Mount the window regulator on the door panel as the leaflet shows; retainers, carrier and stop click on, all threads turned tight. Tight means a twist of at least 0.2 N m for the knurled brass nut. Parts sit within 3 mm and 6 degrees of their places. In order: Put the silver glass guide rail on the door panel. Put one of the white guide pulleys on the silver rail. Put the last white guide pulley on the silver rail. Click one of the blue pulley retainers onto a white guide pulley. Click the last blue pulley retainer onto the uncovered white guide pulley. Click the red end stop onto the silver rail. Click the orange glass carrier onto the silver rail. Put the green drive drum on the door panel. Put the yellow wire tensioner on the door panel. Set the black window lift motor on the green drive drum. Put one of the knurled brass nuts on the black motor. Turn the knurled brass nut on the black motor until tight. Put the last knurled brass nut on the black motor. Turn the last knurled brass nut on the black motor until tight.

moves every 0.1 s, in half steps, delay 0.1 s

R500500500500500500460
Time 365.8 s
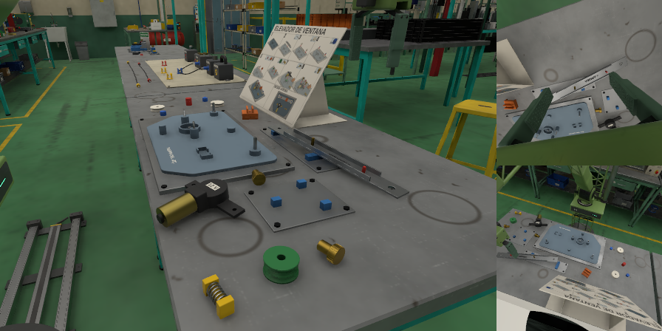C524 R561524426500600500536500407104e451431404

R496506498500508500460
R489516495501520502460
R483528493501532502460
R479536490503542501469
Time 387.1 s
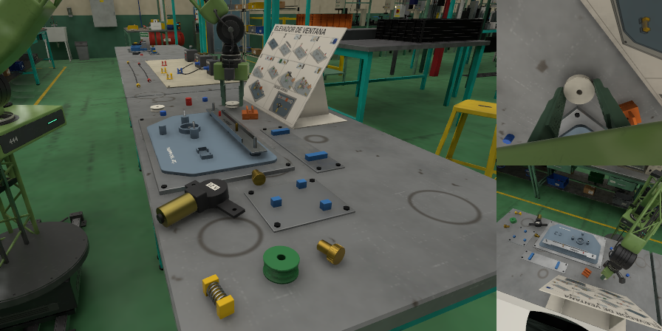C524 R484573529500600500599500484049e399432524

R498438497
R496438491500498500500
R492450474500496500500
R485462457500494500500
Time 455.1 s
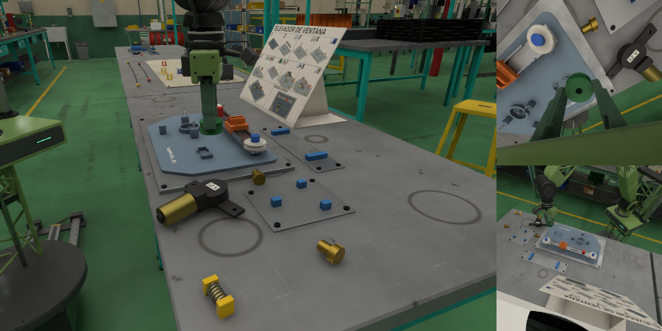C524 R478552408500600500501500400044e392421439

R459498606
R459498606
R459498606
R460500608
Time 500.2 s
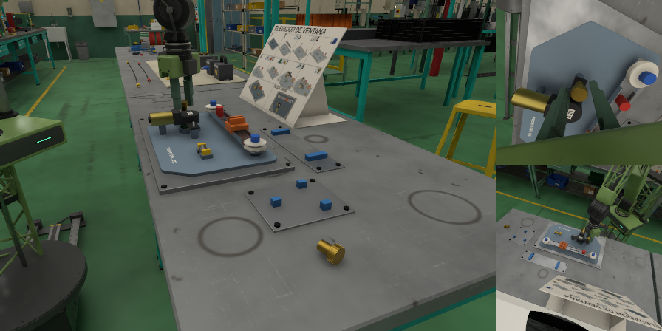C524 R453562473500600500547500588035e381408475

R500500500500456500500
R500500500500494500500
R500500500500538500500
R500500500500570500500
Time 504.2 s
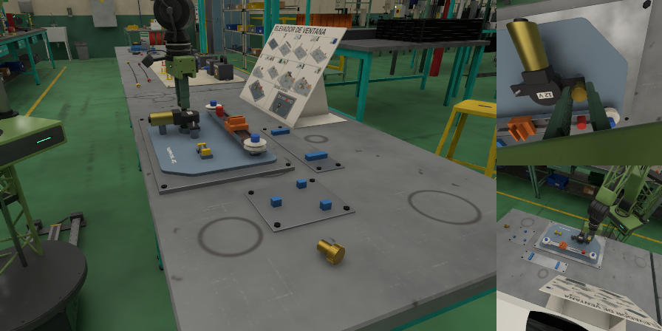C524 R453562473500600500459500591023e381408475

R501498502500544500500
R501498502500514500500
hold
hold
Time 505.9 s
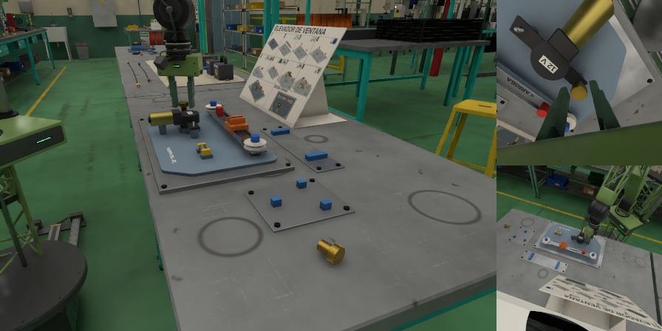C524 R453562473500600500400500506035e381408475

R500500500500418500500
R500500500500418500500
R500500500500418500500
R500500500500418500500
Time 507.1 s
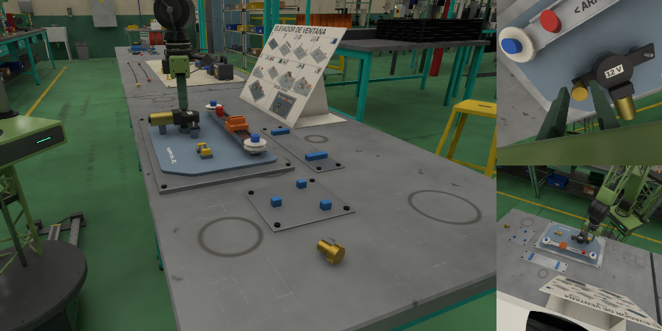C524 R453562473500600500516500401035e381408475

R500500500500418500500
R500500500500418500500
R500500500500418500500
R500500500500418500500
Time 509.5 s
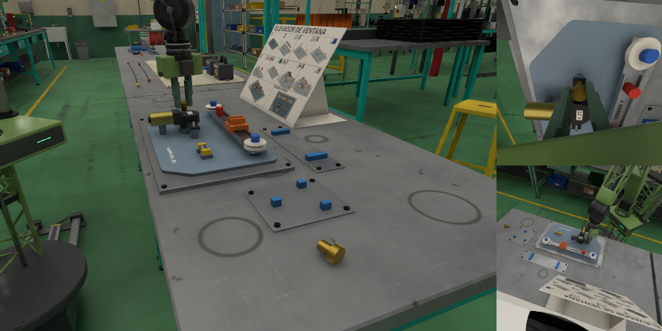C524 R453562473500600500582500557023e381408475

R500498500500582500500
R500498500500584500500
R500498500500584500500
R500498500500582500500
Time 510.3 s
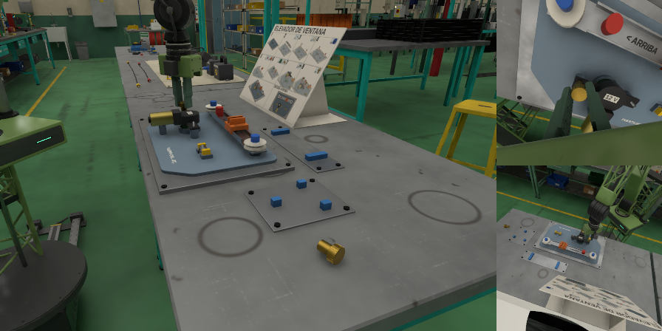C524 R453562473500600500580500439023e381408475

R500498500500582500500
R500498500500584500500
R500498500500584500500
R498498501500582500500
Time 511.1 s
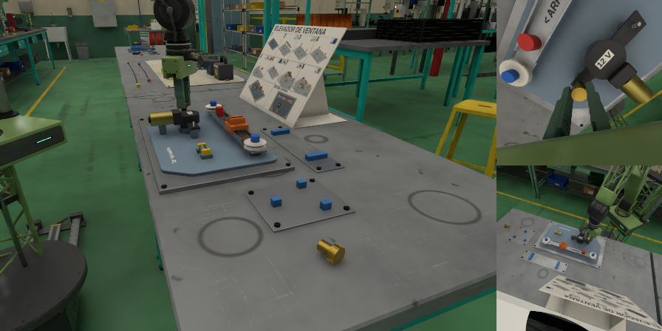C524 R453562473500600500467500406023e381408475

R498498501500582500500
R498498501500584500500
R498498501500584500500
R498498501500582500500
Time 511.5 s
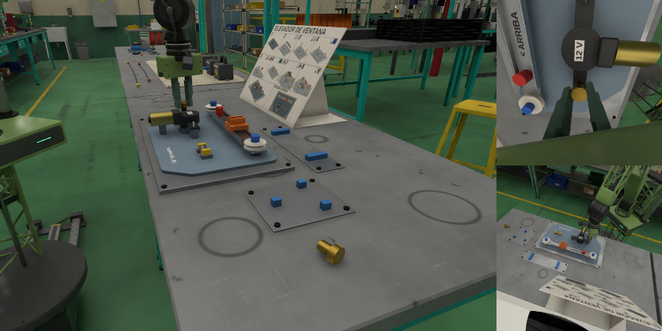C524 R453562473500600500418500443023e381408475

R499498503500582500500
R499498503500582500500
R499498503500582500500
R501498502500580500500
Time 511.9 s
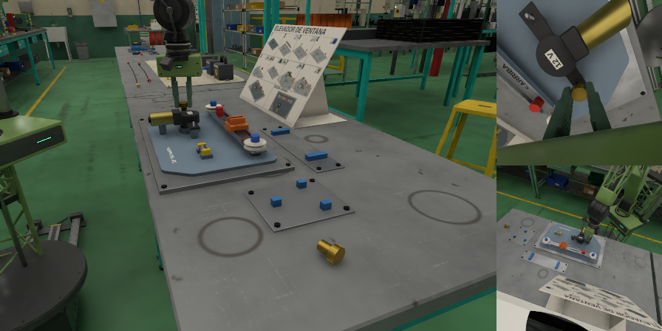C524 R453562473500600500400500502023e381408475

R501498502500580500500
R501498502500580500500
R501498502500580500500
R501498502500578500500
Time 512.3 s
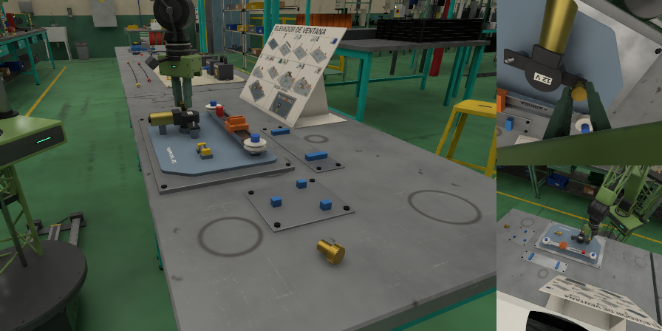C524 R453562473500600500419500558023e381408475

R501498502500578500500
R501498502500582500500
R501498502500576500500
R501498502500544500500
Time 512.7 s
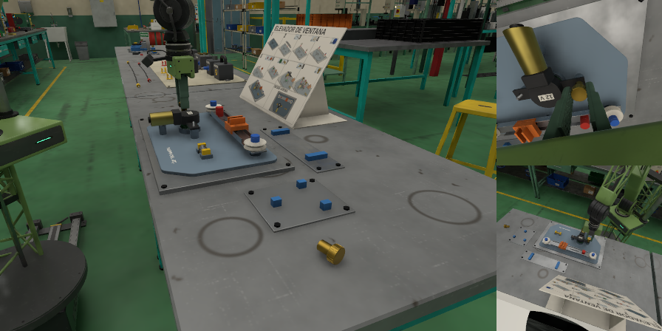C524 R453562473500600500467500594023e381408475

R501496502500514500500
hold
hold
R501496502500498500512
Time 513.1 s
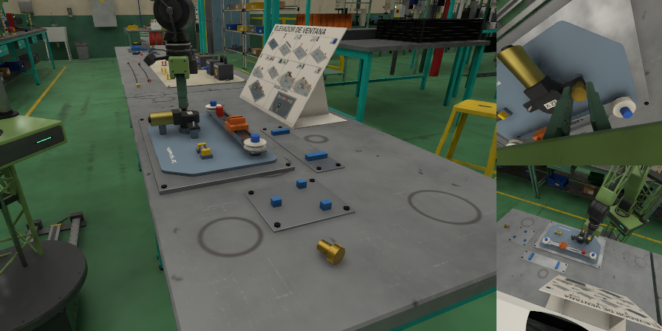C524 R453562473500600500486500599023e381408475

R501496502500490500500
R500498500500462500500
R500500500500432500500
R500500500500418500500
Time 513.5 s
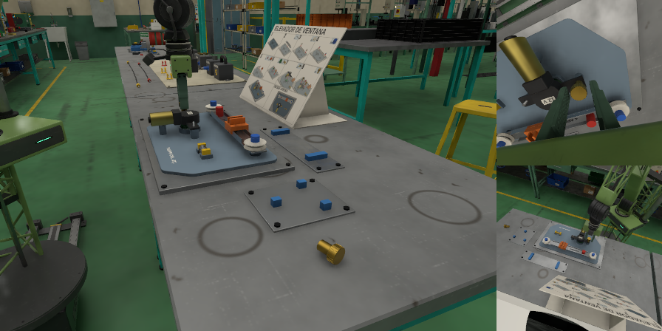C524 R453562473500600500467500594035e381408475

R500500500500418500500
R500502500500418500500
R500500500500418500500
R500500500500418500500
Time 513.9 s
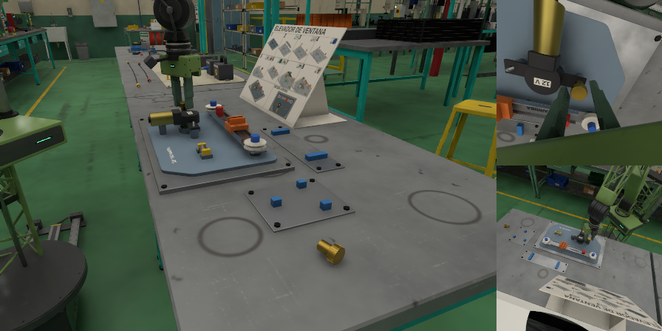C524 R453562473500600500423500564035e381408475

R500500500500418500500
R500500500500418500500
R500500500500418500500
R500500500500416500500
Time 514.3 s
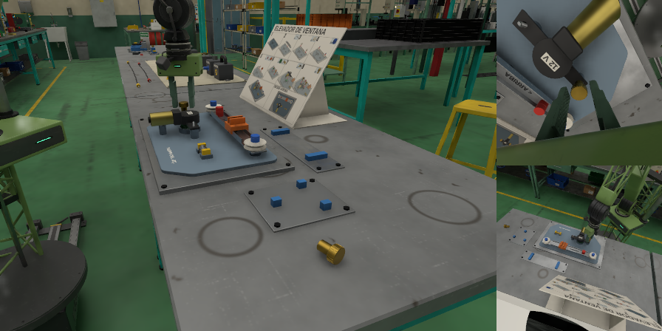C524 R453562473500600500400500499035e381408475

R500500500500416500500
R500500500500418500500
R500500500500418500500
R500500500500418500500
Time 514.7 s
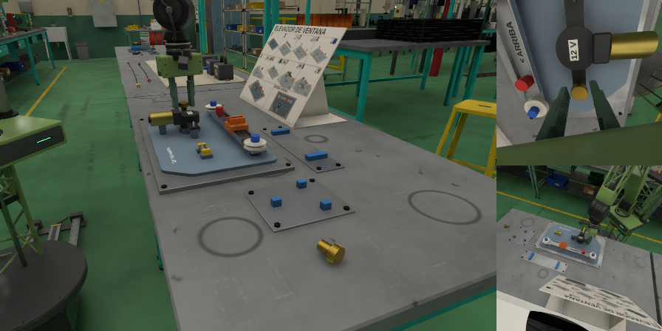C524 R453562473500600500415500447035e381408475

R500498500500418500500
R500500500500418500500
R500500500500418500500
R500500500498418501500
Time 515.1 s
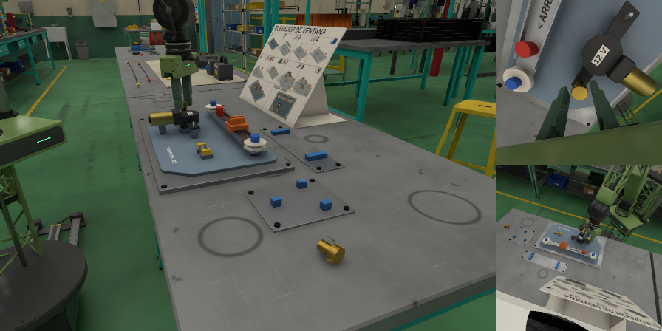C524 R453562473500600500470500405035e381408475

R500500500498418501500
R500500500500418500500
R500500500500418500500
R500500500500418500500
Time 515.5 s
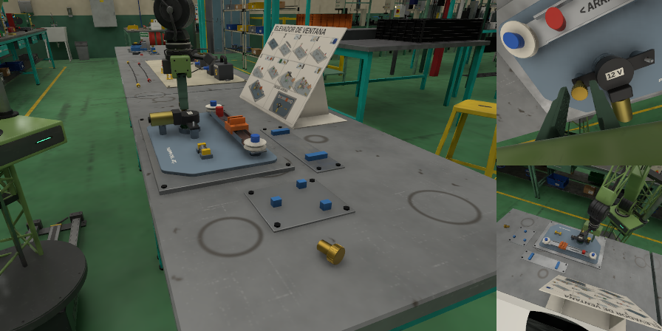C524 R453562473500600500523500403035e381408475

R500500500500416500500
R499500498500416500500
R500500500500418500500
R500500500500418500500
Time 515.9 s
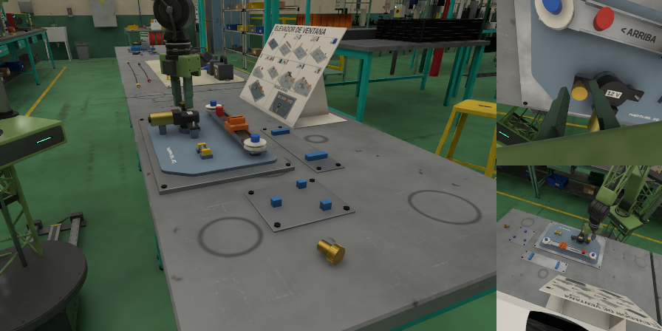C524 R453562473500600500581500441035e381408475

R500500500500418500500
R500500500500418500500
R500500500500418500500
R500500500500418500500
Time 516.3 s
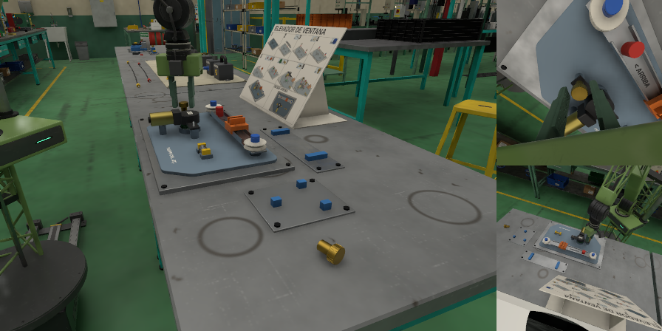C524 R453562473500600500600500499035e381408475

R500500500500418500500
R500500500500418500500
R500500500500418500500
R500500500500418500500
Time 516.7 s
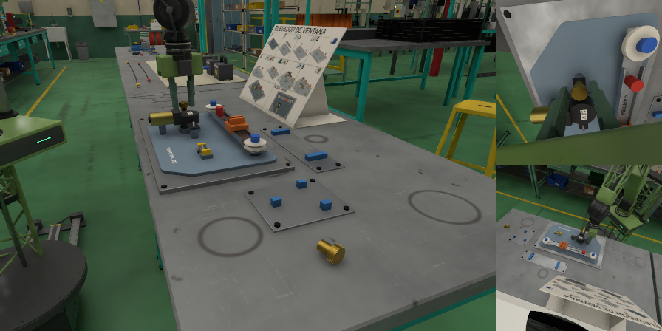C524 R453562473500600500582500558035e381408475

R500500500500418500500
R500500500500418500500
R500500500500426500464
R500500500500456500500
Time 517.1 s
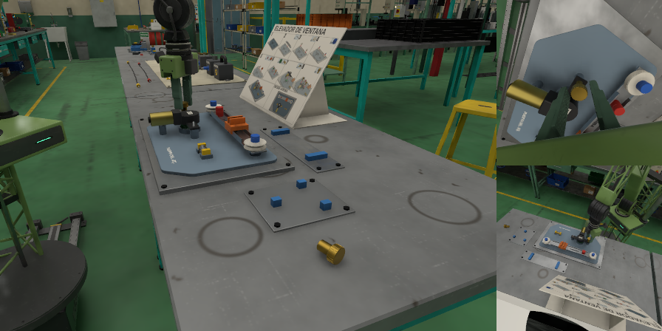C524 R453562473500600500533500594035e381408475

R500500500500494500500
R500500500500538500500
R500500500500570500500
R500500500500582500500
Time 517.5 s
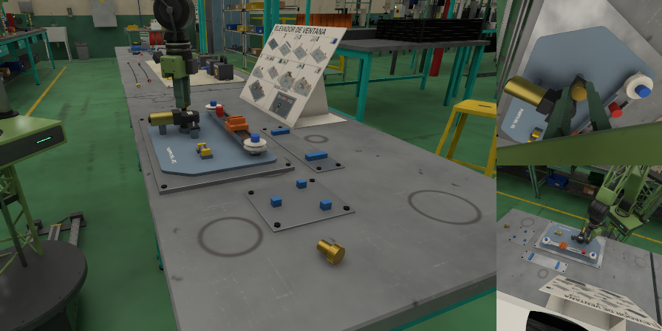C524 R453562473500600500540500592023e381408475

R500500500500584500500
R500500500500584500500
R500500500500584500500
R500500500500582500500
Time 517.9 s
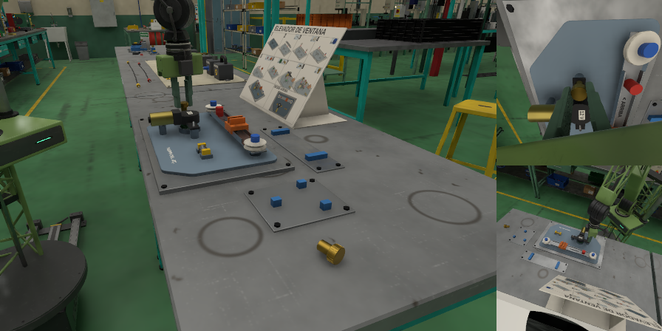C524 R453562473500600500587500550023e381408475

R500500500500582500500
R500500500500584500500
R500500500500584500500
R500498500500582500500
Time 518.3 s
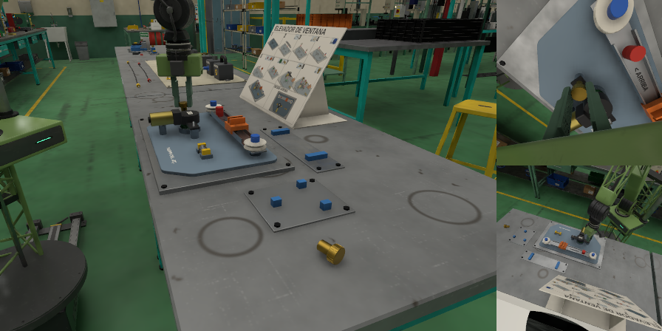C524 R453562473500600500600500498023e381408475

R500498500500582500500
R500498500500584500500
R500498500500584500500
R500498500500582500500
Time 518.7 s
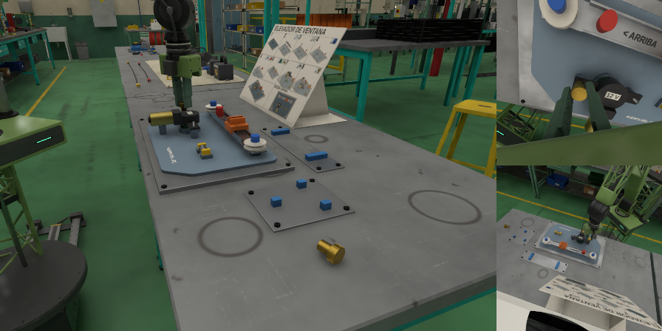C524 R453562473500600500579500439023e381408475

R500498500500582500500
R500498500500584500500
R500498500500584500500
R498498501500582500500
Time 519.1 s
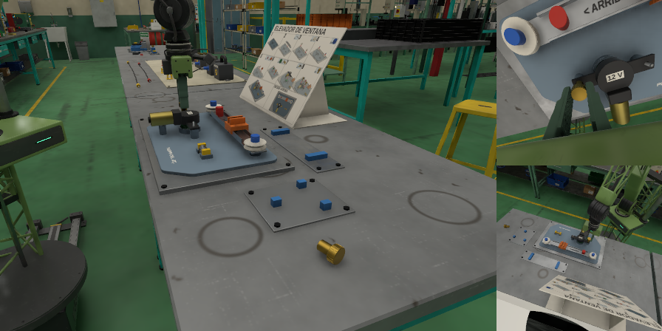C524 R453562473500600500529500404023e381408475

R498498501500582500500
R498498501500584500500
R498498501500584500500
R498498501500582500500
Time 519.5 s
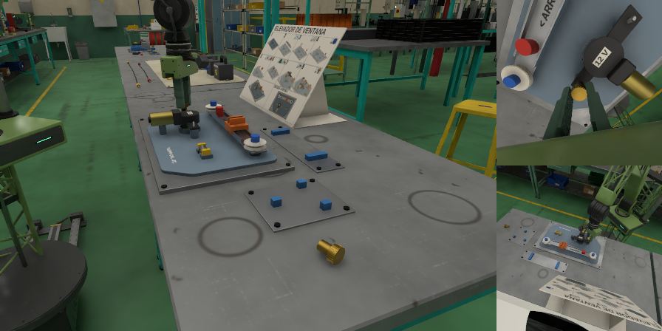C524 R453562473500600500459500409023e381408475

R498498501500582500500
R498498501500584500500
R498498501500584500500
R498498501500582500500
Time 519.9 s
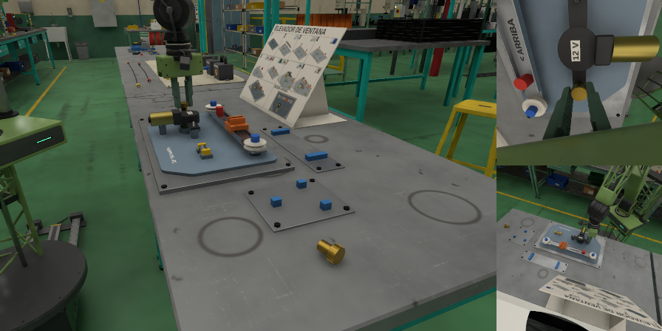C524 R453562473500600500413500450023e381408475

R499498503500582500500
R499498503500582500500
R499498503500582500500
R501498502500580500500
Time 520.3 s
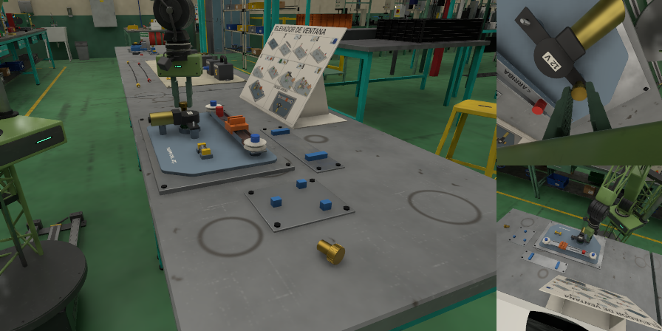C524 R453562473500600500400500509023e381408475

R501498502500580500500
R501498502500580500500
R501498502500578500500
R501498502500578500500
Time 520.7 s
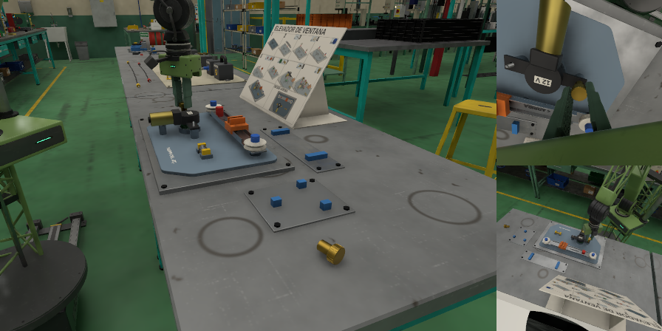C524 R453562473500600500423500564023e381408475

R501498502500580500500
R501498502500582500500
R501498502500574500500
R501498502500544500500
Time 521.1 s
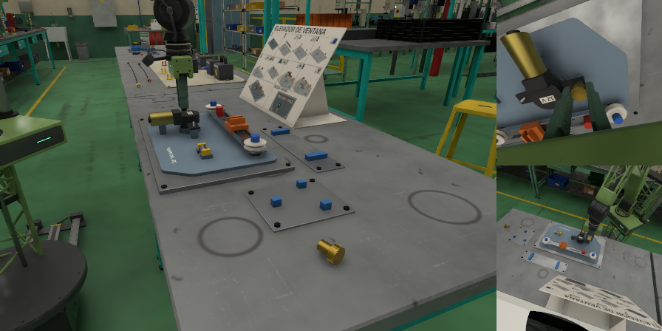C524 R453562473500600500473500596023e381408475

hold
R501498502500502500500
hold
hold
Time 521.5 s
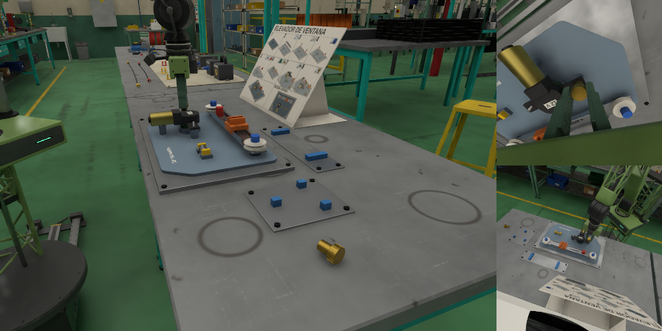C524 R453562473500600500486500599023e381408475

R501498502500496500512
R501498502500490500500
R501498502500464500500
R500500500500434500500
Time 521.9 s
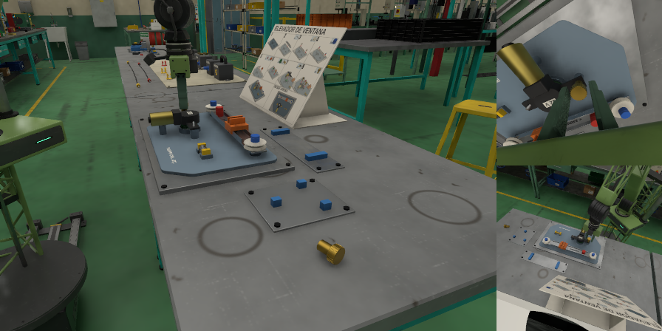C524 R453562473500600500480500598036e381408475

R500500500500422500500
R500500500500420500500
R500500500500420500500
R500500500500422500500
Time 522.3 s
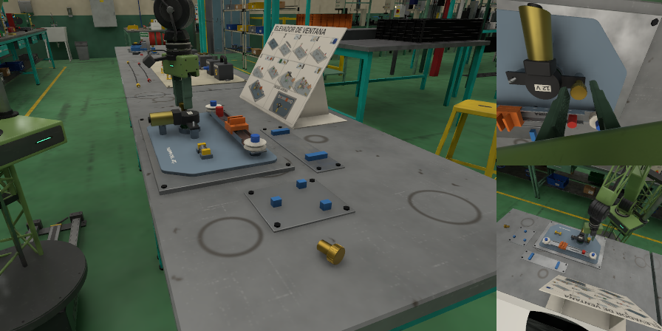C524 R453562473500600500429500571035e381408475

R500500500500422500500
R499500498500420500500
R499500498500420500500
R500500500500420500500
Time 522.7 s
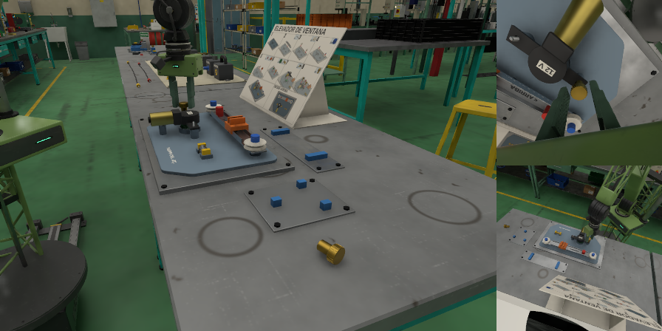C524 R453562473500600500403500526035e381408475

R501500502501420502500
R500500500501422502500
R500500500500422500500
R500500500500420500500
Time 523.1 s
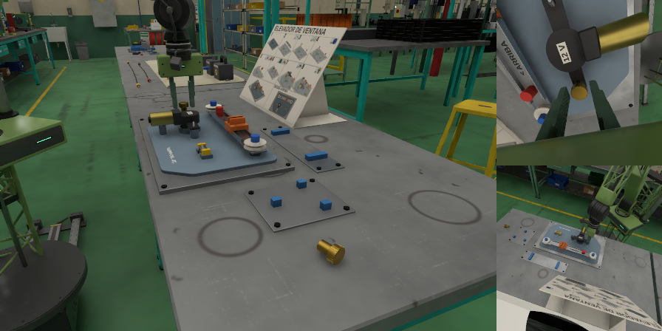C524 R453562473500600500408500460035e381408475

R500500500500420500500
R500500500500422500500
R500500500500422500500
R500500500500420500500
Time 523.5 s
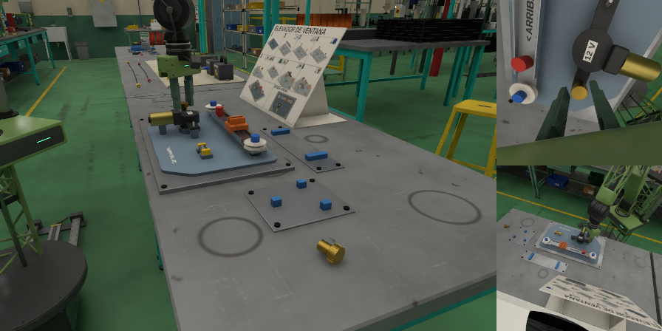C524 R453562473500600500447500415035e381408475

R500500500500428500464
R500498500500456500500
R500500500500490500500
R500500500500534500500
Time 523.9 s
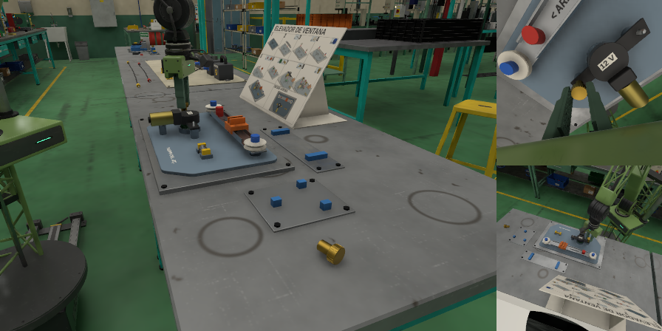C524 R453562473500600500486500401024e381408475

R500500500500568500500
R500500500500580500500
R500500500500582500500
R500498500500582500500
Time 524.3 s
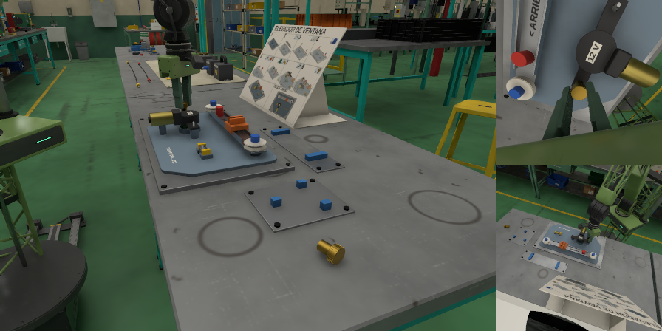C524 R453562473500600500442500419023e381408475

R500498500500582500500
R500498500500582500500
R500498500500582500500
R500498500500582500500
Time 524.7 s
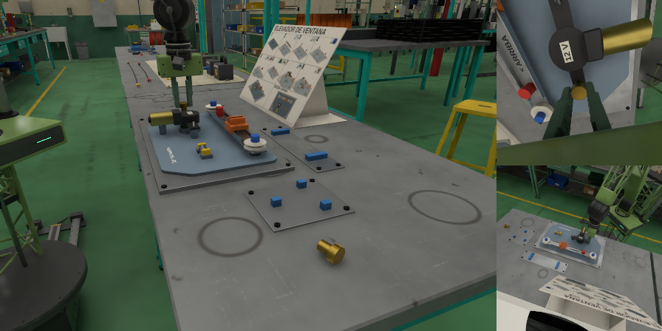C524 R453562473500600500408500461023e381408475

R500498500500582500500
R500498500500582500500
R500498500500582500500
R500498500500582500500
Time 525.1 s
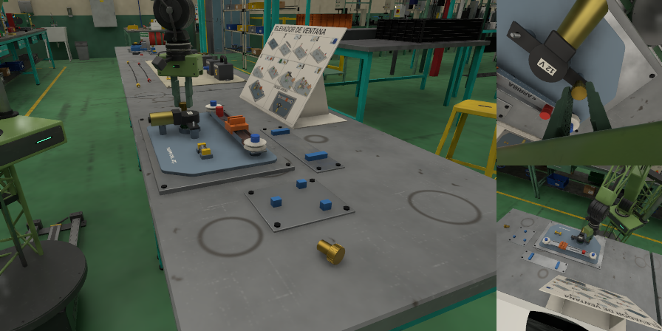C524 R453562473500600500404500529023e381408475

R500498500500582500500
R500498500500584500500
R500498500500576500500
R500500500500546500500
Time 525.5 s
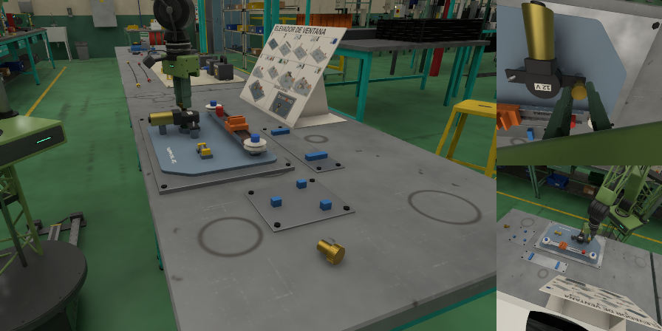C524 R453562473500600500438500578024e381408475

R500500500500518500500
hold
hold
R500500500500524500500
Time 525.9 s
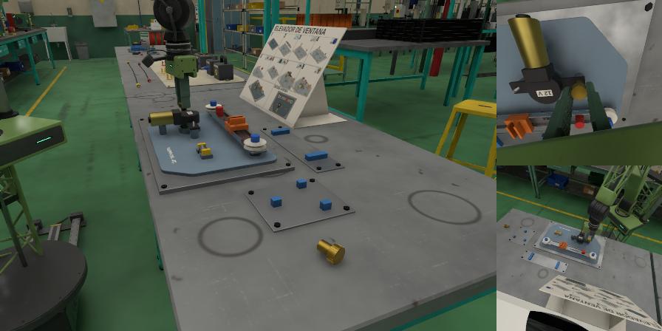C524 R453562473500600500449500586023e381408475

R500500500500544500500
R498500501500552500500
R498500501500550500500
R498500501500534500500
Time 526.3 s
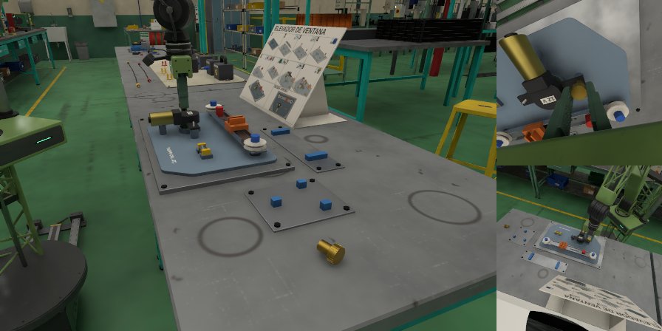C524 R453562473500600500476500597024e381408475

hold
hold
R500500500500502500511
hold
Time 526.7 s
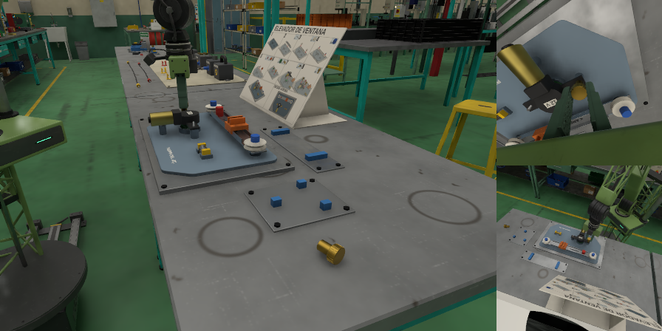C524 R453562473500600500485500599023e381408475

hold
hold
hold
hold
R500482500
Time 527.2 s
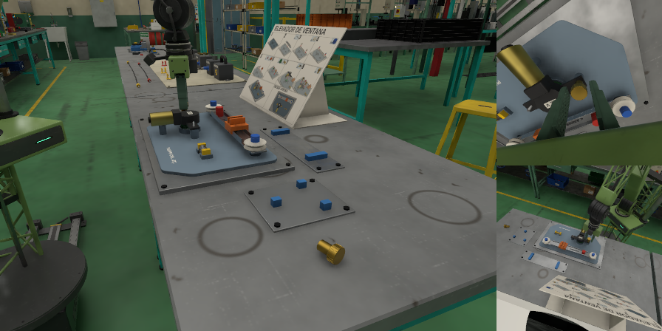C524 R453562473500600500486500599035e381408475

R500464500
R498454501
R500460500
R500476500
